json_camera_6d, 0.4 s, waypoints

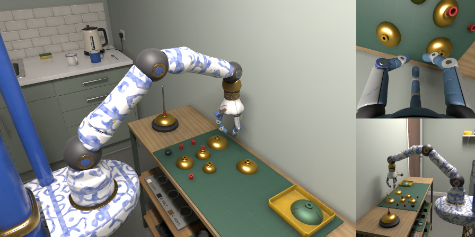R 221 49 1050, 10 87 48, -26 -45 86, 29, tips 0 -21 147, 22 13 147, -18 10 146. Base. Camera 706, -3 -86 -51
{"arm": {"position": [0.221, 0.049, 1.050], "rotation": [-0.960, 0.213, -0.182, -0.261, -0.445, 0.857], "gripper": 0.029, "thumb": [0.000, -0.021, 0.147], "index": [0.022, 0.013, 0.147], "middle": [-0.018, 0.010, 0.146]}, "base": [0.000, 0.000, 0.000]}

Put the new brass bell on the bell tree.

{"arm": {"position": [0.180, 0.047, 1.128], "rotation": [-0.962, 0.164, -0.220, -0.273, -0.480, 0.834], "gripper": 0.029, "thumb": [0.000, -0.023, 0.147], "index": [0.020, 0.011, 0.146], "middle": [-0.019, 0.011, 0.147]}, "base": [0.000, 0.000, 0.000]}
